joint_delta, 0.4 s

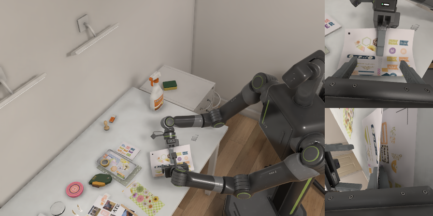R joints 29 16 74 68 -92 15, 581 -147 83, 7 79 -61, -5 -61 -79, 2. L joints 43 -10 64 44 -91 -72, 588 -91 123, -6 -76 -64, -100 8 0, 100. Torso joints 640. Camera 813 808 1436, -14 -70 -70, -98 21 -2

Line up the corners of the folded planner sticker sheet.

R500499499497500500499 L490501447499542453500
